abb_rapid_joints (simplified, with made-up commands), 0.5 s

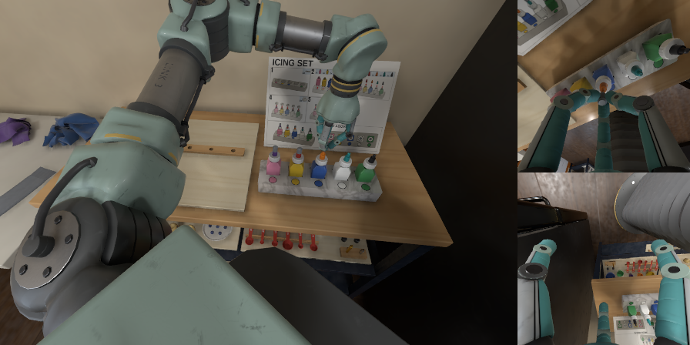R joints 155 48 -137 130 -80 88 123, 335 -254 1122, 0 0 -100, 0 100 0, 142, tips 0 -82 147, 71 41 147, -71 41 147. L joints 111 35 -110 93 -103 98 -31, 528 194 1024, 0 0 -100, 57 -82 0, 8, tips 0 11 146, 12 -8 146, -9 -5 146. Torso joints 367. Base. Head 41 49. Camera 85 51 1399, 50 43 -75, 65 -76 0
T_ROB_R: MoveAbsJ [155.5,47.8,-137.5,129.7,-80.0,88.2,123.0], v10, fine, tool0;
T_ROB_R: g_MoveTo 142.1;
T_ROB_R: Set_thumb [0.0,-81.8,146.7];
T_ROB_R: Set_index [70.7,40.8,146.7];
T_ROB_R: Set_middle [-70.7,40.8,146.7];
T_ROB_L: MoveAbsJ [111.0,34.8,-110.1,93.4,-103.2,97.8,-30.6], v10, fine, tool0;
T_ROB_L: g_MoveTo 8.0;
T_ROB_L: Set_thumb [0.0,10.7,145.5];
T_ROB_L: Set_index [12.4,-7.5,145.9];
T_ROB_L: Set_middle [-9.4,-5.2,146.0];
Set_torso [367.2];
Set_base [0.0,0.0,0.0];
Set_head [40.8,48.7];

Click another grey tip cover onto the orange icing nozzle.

T_ROB_L: MoveAbsJ [110.2,34.8,-110.1,93.7,-103.5,97.1,-29.9], v10, fine, tool0;
T_ROB_L: g_MoveTo 18.7;
T_ROB_L: Set_thumb [0.0,-10.8,132.0];
T_ROB_L: Set_index [-16.7,10.0,122.4];
T_ROB_L: Set_middle [19.7,7.8,123.5];
Set_base [-0.1,-0.1,0.0];
Set_head [40.7,48.7];
